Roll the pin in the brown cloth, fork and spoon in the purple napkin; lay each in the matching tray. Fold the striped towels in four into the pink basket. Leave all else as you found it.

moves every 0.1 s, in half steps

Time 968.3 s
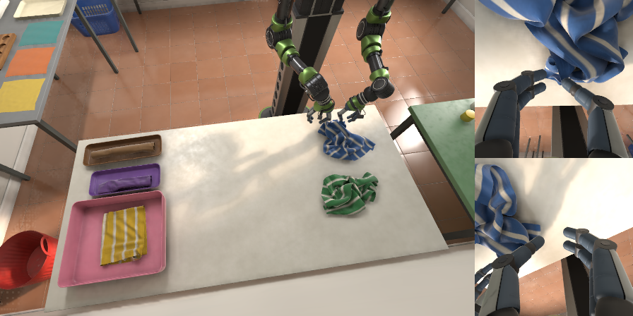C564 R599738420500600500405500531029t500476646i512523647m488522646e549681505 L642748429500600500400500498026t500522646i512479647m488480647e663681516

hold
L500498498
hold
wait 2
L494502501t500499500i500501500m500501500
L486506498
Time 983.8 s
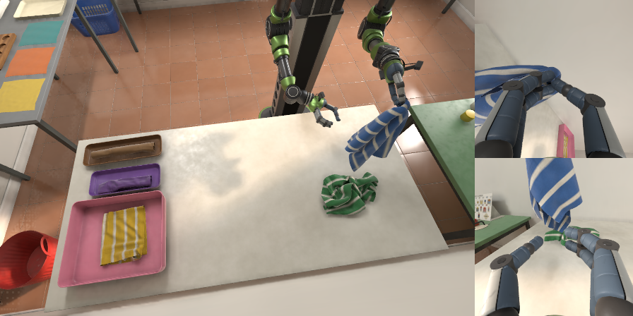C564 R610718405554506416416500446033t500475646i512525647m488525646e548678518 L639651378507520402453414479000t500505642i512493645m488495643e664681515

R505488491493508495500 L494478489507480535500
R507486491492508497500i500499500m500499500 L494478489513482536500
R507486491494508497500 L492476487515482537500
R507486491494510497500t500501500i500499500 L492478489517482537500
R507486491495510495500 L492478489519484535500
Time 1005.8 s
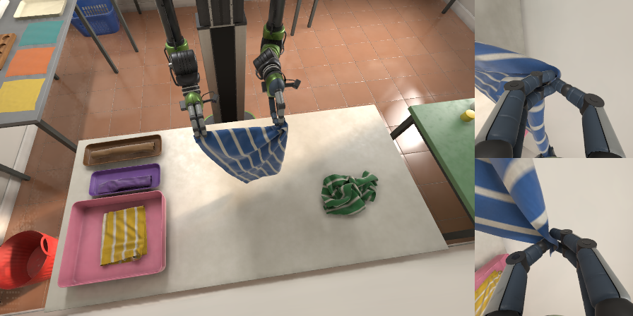C564 R471648344525507403502400493000t500494645i512502648m488503647e435680461 L534648355514541410502409459000t500505642i512493646m488497644e539681487

hold
hold
hold
hold
hold
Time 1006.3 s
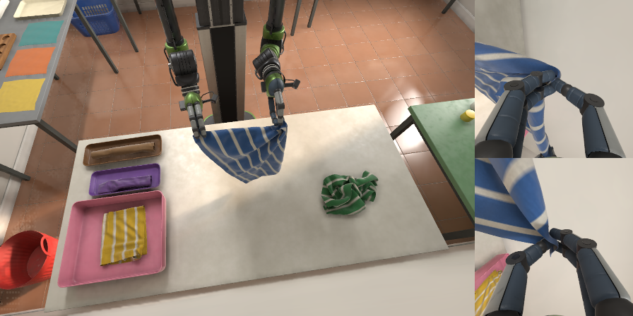C564 R470649344525507403502400493000t500494645i512502648m488503647e435680461 L533648355514541410502409459000t500505642i512493646m488497644e539681487

hold
hold
hold
hold
hold
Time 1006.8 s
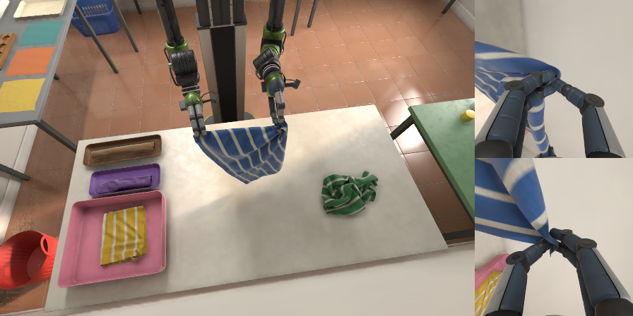C564 R471649344525507403502400493000t500494645i512502648m488503647e435680461 L533648355514541410502409459000t500505642i512493646m488497644e539681487

hold
hold
hold
hold
hold
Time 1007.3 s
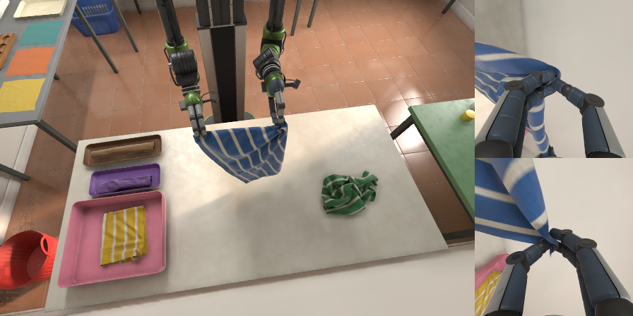C564 R471649344525507403502400493000t500494645i512502648m488503647e435680461 L533648355514541410502409459000t500505642i512493646m488497644e539681487

hold
hold
hold
hold
hold
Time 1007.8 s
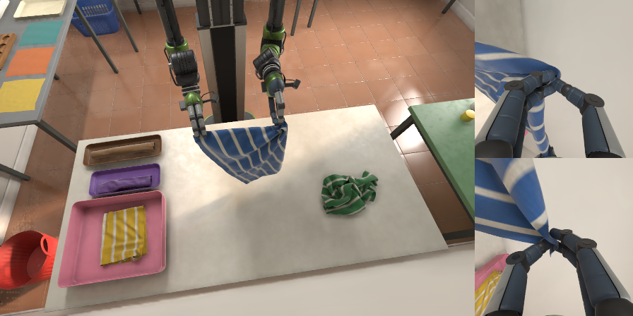C564 R471649344525507403502400493000t500494645i512502648m488503647e435680461 L533648355514541410502409459000t500505642i512493646m488497644e539681487

hold
hold
hold
hold
hold
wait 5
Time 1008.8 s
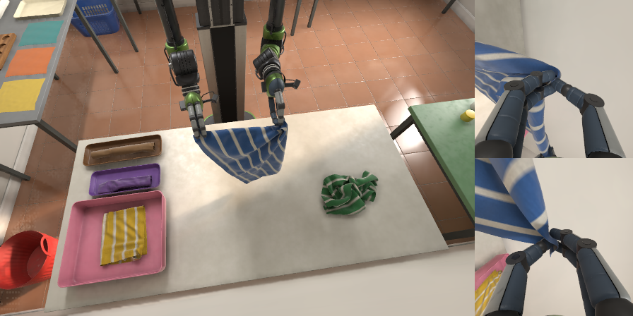C564 R471649344525507403502400493000t500494645i512502648m488503647e435680461 L533648355514541410502409459000t500505642i512493646m488497644e539681487

R502498502 L500506502499502496500
R506496501500500502500 L500516502498504490500
R512494502499500504500 L497532504495508481500
R516492500499500506500 L495544503492514474500
R518492501499500506500 L493554503490518470500
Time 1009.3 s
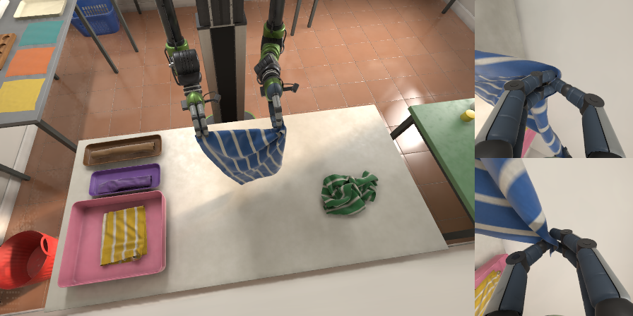C564 R473648344525507403504400494000t500494645i512502648m488503647e436680460 L533653355514537408490408462000t500505642i512493646m488497644e540681491

R518492499499500506500 L493556503490520470500
R520492499499498506500 L491558503491520468500
R518492499497498506500 L490558502493520469500
R518492499497500506500 L488560502493522469500
R518492499497500506500 L488558502494522471500
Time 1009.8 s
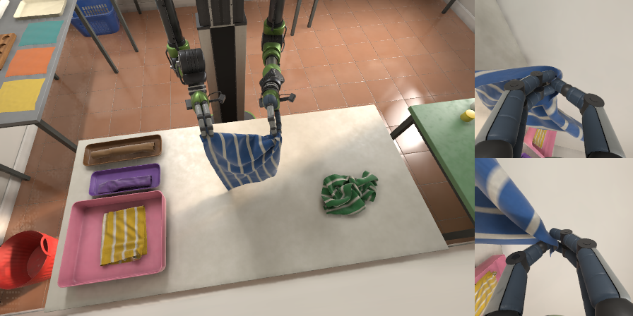C564 R476647343525507403508400495000t500494645i512502648m488503647e438680458 L531664355508529405466411470000t500505642i512493646m488497644e540681497

R518492499499500506500 L486558502496522473500
R518492499499500506500 L486556502498520473500
R518492499499500506500 L483554503500520474500
R518492499497500506500 L483554503500520472500
R518494499497500506500 L481552503500520472500
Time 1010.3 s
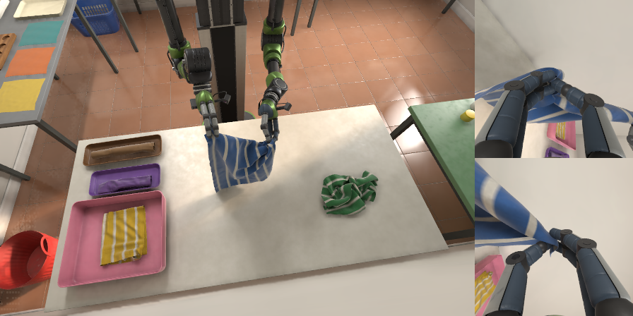C564 R481645342525507403512401496000t500494645i512502647m488503647e440679455 L527677355498527404443420479000t500504642i512493646m488497644e540681499

R518494499497500506500 L482552501500520472500
R518494499499498506500 L480550501499518469500
R516492498499498506500 L478550501499518469500
R516492498499500508500 L474550500497520467500
R516492498497500508500 L472548500497520467500
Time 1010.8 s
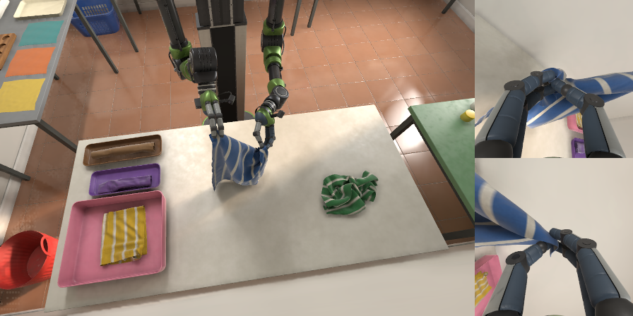C564 R484644341525507403516401497000t500494645i512502647m488503647e442678453 L523687354492527404426434488000t500504642i512493646m488497644e540681497

R516492498 L472546500497518469500
R514494498499500506500 L473542502498516471500
R512494500 L477534503498514475500
R508496501499500504500 L482526501499510482500
L490514500500506490500
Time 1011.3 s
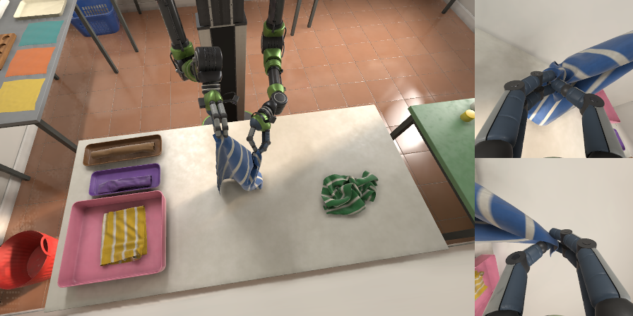C564 R488643341525507403521402498000t500494645i512502647m488503647e444678451 L518696354486527405413450498000t500504642i512493646m488497644e540681494

R502498502 L494506501
hold
hold
hold
hold
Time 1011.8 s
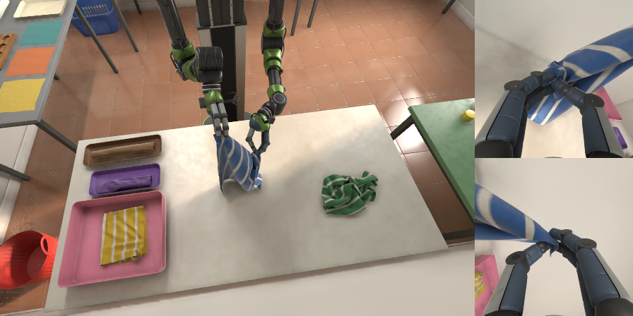C564 R488643341525507403521402498000t500494645i512502647m488503647e444677451 L517697354486527405413451499000t500504642i512493646m488497644e540681493

Lt500496498i500506497m500502499
Lt500504501i500498499m500494501
Lt500515503i500488501m500485502
Lt500519503i500484501m500482502
Lt500517502i500485501
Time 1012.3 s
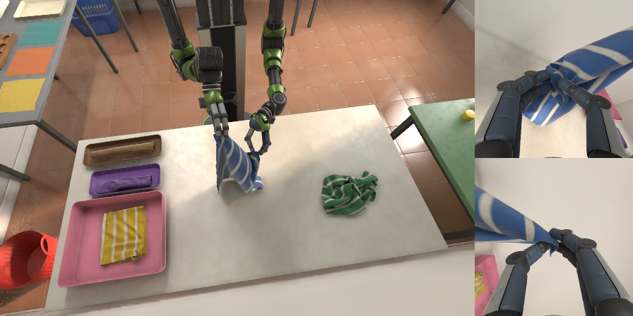C564 R488643341525507403521402498000t500494645i512502647m488503647e444677451 L517697354486527405413451499013t500515644i512485646m488486646e540681493

Lt500509501i500492500m500491501
hold
Li500499500
hold
hold
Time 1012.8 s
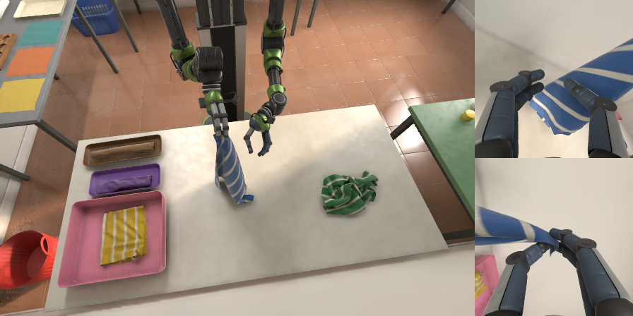C564 R488643341525507403521402498000t500494645i512502647m488503647e444677451 L517697354486527405413451499030t500524645i512477646m488477647e540681493

hold
hold
hold
hold
hold
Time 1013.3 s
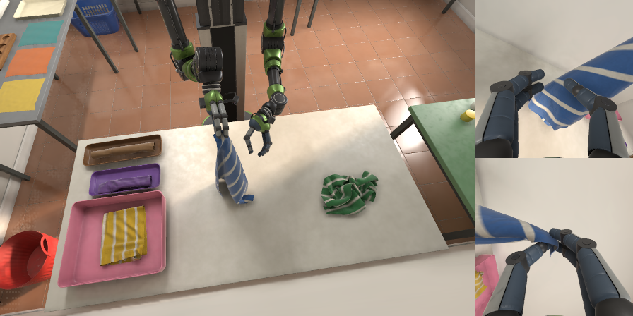C564 R488643341525507403521402498000t500494645i512502647m488503647e444677451 L517697354486527405413451499030t500524645i512477646m488477647e540681493

L500498512498500498500
L502498525497502493500t500501500i500499500m500499500
L505500543496506489500
L505502557492508487500t500502500i500498500m500498500
L504506565491512482500
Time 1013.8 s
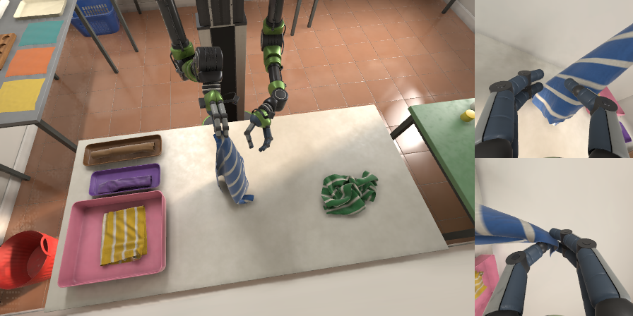C564 R488643341525507403521402498000t500494645i512502647m488503647e444677451 L518697361484525404410457503033t500526645i512476646m488476647e539681499

L502508567487514480500m500499500
L498512564485514477500
L494518562485514477500t500499500m500501500
R498498502 L491526557484514475500
L492536553484516475500
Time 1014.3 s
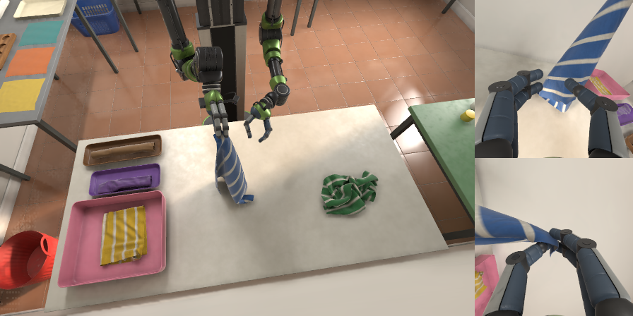C564 R488643341525507403521402498000t500494645i512502647m488503647e444677451 L518701374478518404405473516033t500525645i512475646m488476647e538680508

L490548551482516473500t500496499i500503500m500503499
L490554549482516473500t500499500i500499500m500501500
L491560545482516475500t500497499i500502499m500503499
L492562541481516477500t500501500i500501500m500499500
L493554531483514481500i500501500
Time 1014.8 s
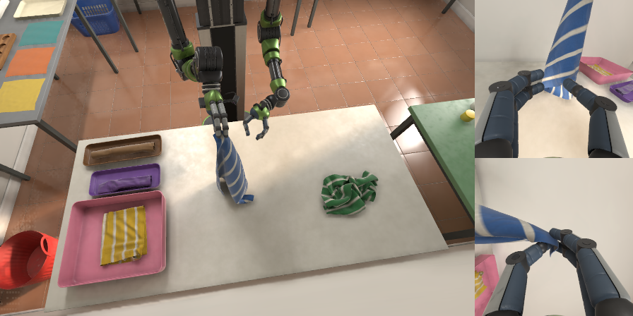C564 R488643341525507403521402498000t500494645i512502647m488503647e444677451 L516713383470510405405494530029t500523645i512477646m488478646e536679511

L494542523486512486500t500501501
L496524514
hold
hold
hold
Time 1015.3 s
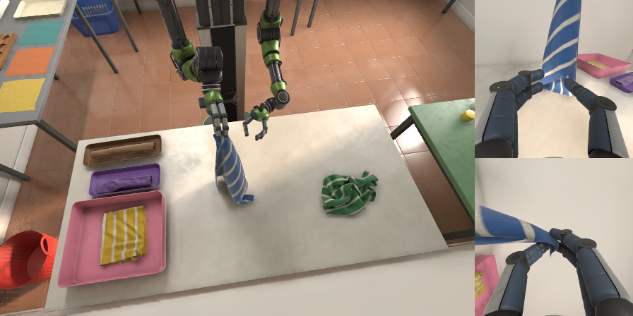C564 R488643341525507403521402498000t500494645i512502647m488503647e444677451 L515717385466506406406500534030t500524646i512477646m488477646e536679510

hold
hold
hold
hold
hold
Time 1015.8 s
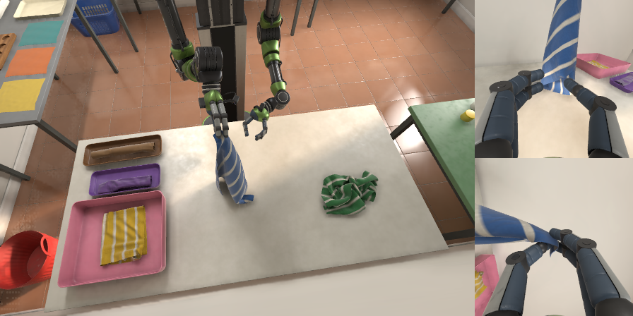C564 R488643341525507403521402498000t500494645i512502647m488503647e444677451 L515717385466507406406500534030t500524646i512477646m488477646e536679510

hold
hold
hold
hold
hold
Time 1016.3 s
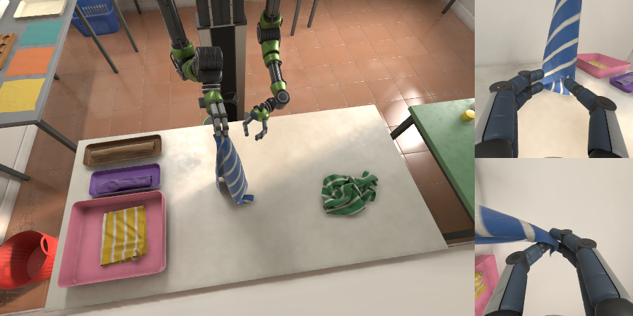C564 R488643341525507403521402498000t500494645i512502647m488503647e444677451 L515717385466507406406500534030t500524646i512477646m488477646e536679510

hold
hold
hold
hold
hold
hold
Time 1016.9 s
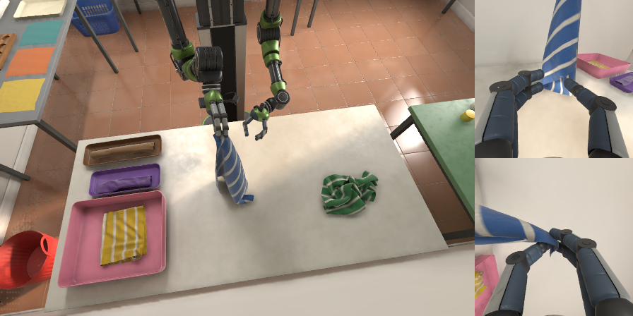C564 R488643341525507403521402498000t500494645i512502647m488503647e444677451 L515717385466507406406500534030t500524646i512477646m488477646e536679510

hold
hold
hold
hold
hold
hold
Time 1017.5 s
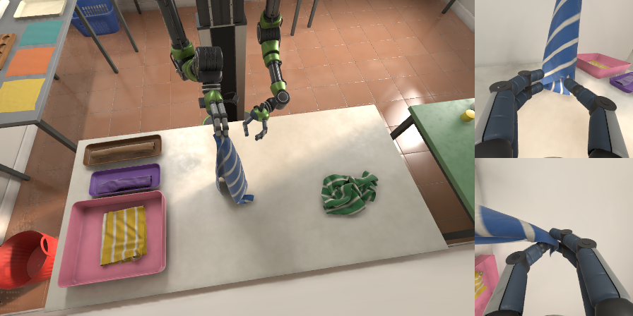C564 R488643341525507403521402498000t500494645i512502647m488503647e444677451 L515717385466507406406500534030t500524646i512477646m488477646e536679510

R500498502497500506500
R500498502496502510500
R500498502493504517500
R500498500490506523500
R500498500487508528500
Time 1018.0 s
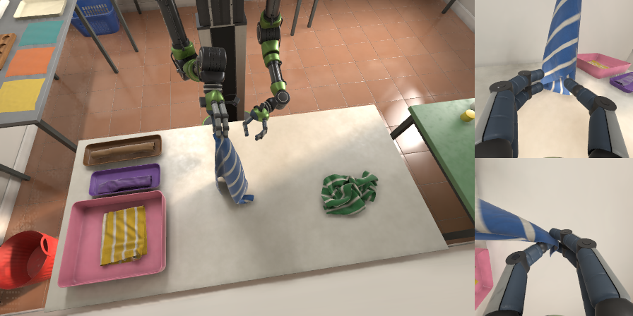C564 R488643340522506403531405501000t500494645i512501647m488503647e445677451 L515717385466507406406500534030t500524646i512477646m488477646e536679510

R500498500487508532500
R498498500487508534500
R498498500486508536500
R498498500486510536500
R500496500486510536500
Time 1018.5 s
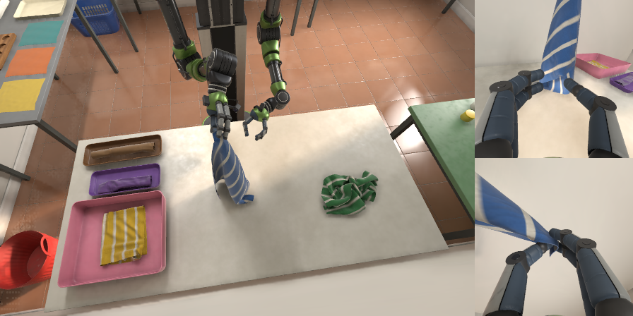C564 R487643340516501401552415507000t500494645i512501647m488503647e446677452 L515717385466507406406500534030t500524646i512477646m488477646e536679510

R500498500486510536500
R500498500488508537500
R498498500488508539500
R498496500488510539500
R498498500488510541500
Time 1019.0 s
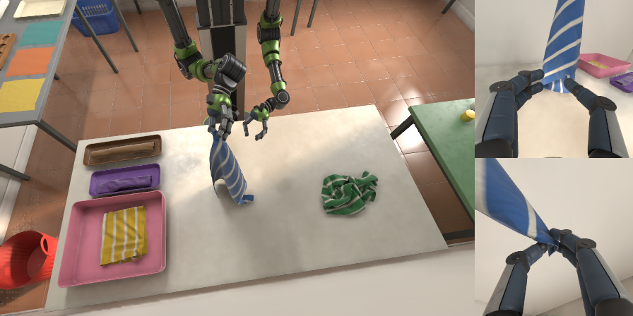C564 R487642339509496400576435510000t500495645i512501647m488503647e448677453 L515717385466507406406500534030t500524646i512477646m488477646e536679510

R500498500488510541500
R500498500490510541500
R500498500490510541500
R498496500489510543500
R498498500489510543500
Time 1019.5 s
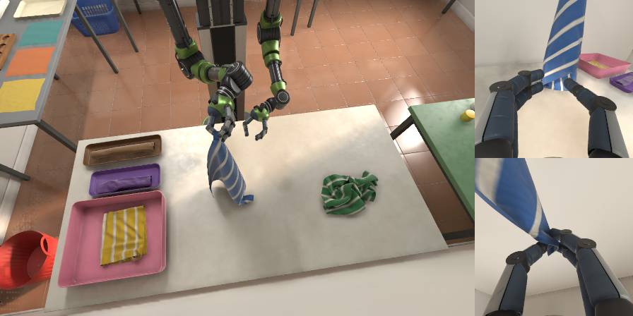C564 R487642338504490401592462508000t500495645i512501647m488503647e449677454 L515717385466507406406500534030t500524646i512477646m488477646e536679510

R498498500489510543500
R498498500492510539500
R498498500493508533500
R498498502494508525500
hold
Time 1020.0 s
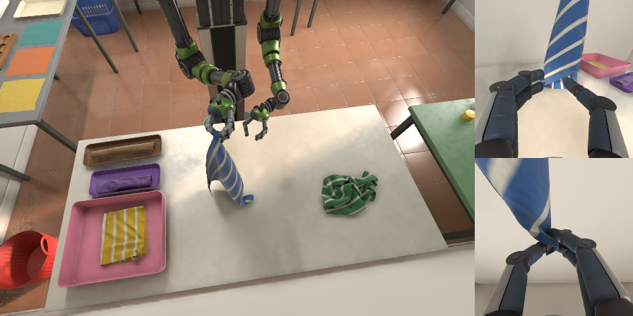C564 R487642338501485401599487503000t500495645i512501647m488503647e449677454 L515717385466507406406500534030t500524646i512477646m488477646e536679510

hold
R500498502500500502500
hold
hold
hold
hold
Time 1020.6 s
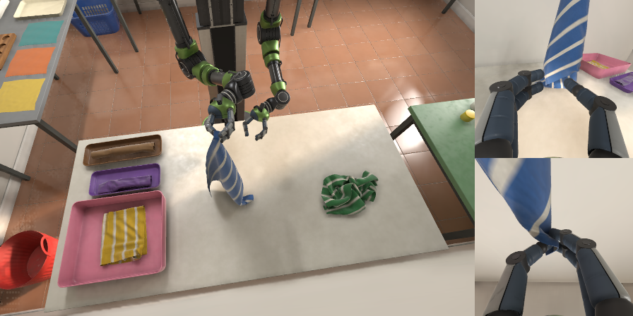C564 R487642338501485401599488503000t500495645i512501647m488503647e449677454 L515717385466507406406500534030t500524646i512477646m488477646e536679510

hold
R495498503
hold
hold
hold
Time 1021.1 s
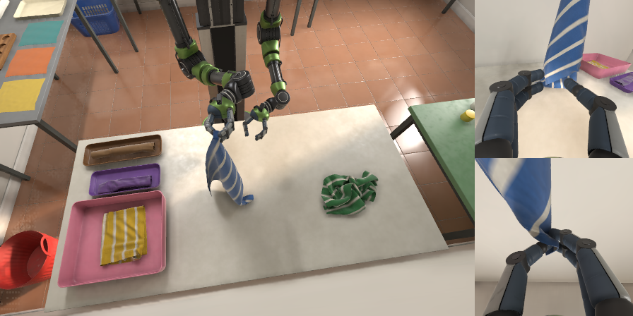C564 R487642338501485401599488503000t500495645i512501647m488503647e449677454 L515717385466507406406500534030t500524646i512477646m488477646e536679510

hold
hold
hold
hold
hold
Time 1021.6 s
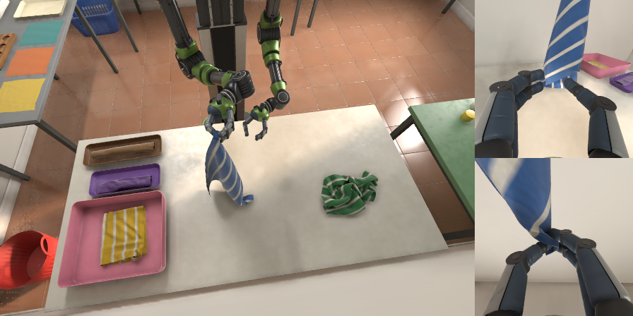C564 R487642338501485401599488503000t500495645i512501647m488503647e449677454 L515717385466507406406500534030t500524646i512477646m488477646e536679510

hold
hold
hold
hold
hold
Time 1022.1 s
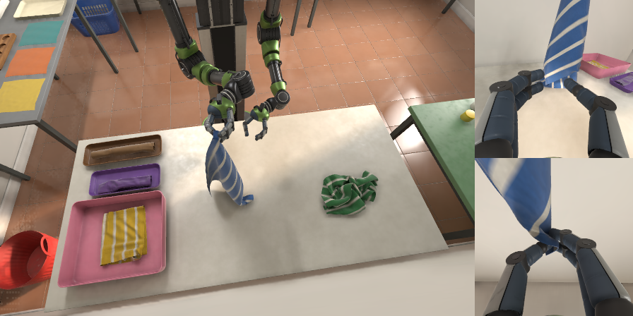C564 R487642338501485401599488503000t500495645i512501647m488503647e449677454 L515717385466507406406500534030t500524646i512477646m488477646e536679510

hold
hold
hold
hold
hold
R500496502501500494500
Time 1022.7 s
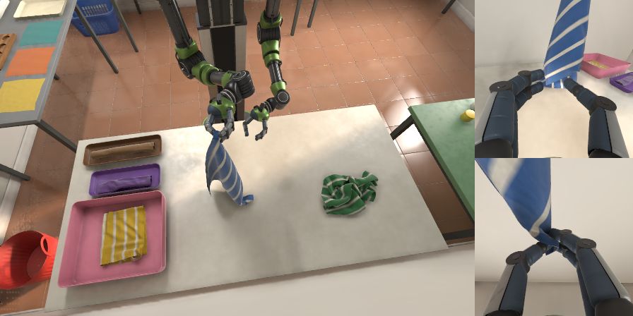C564 R487642338501485401599488503000t500495645i512501647m488503647e449677454 L515717385466507406406500534030t500524646i512477646m488477646e536679510

R500494502504500486500
R500490502506500477500
R499486504509498467500
R499484504510498459500
R499484504511496455500
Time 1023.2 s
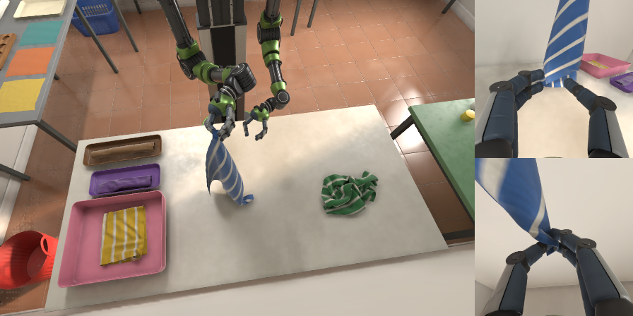C564 R487640338499490400595467502000t500495645i512501647m488503647e451676452 L515717385466507406406500534030t500524646i512477646m488477646e536679510

R499484504509496453500
R499484504509496453500
R499482504509496455500
R499484504511494455500
R497484504509494455500
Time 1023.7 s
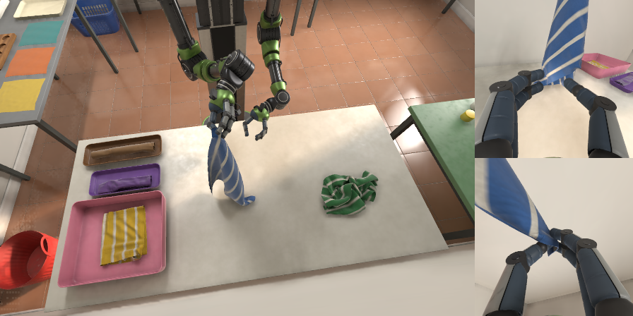C564 R487637338500498400578438502000t500495645i512502648m488502647e453675449 L515717385466507406406500534030t500524646i512477646m488477646e536679510

R497482504509494457500
R497484504508494459500
R499484504508494459500
R499484504508494459500
R497484504508496459500
